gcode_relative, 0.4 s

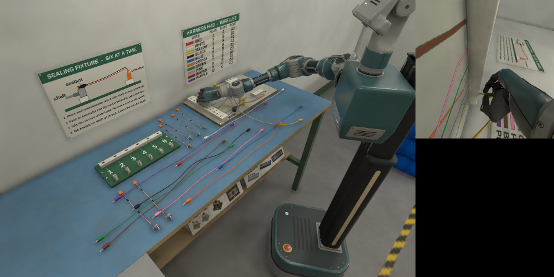R 706 -331 851, 76 -48 -44, 58 80 15, 0, tips 14 37 106, 19 56 109, 7 45 62, -10 44 56, -22 42 51. Base. Camera 395 859 1608, 17 -74 -65, -98 -21 -1

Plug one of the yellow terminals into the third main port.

G91 G1 X3.1 Y2.1 Z6.2 A0.0 B0.0 C0.0 S0.5
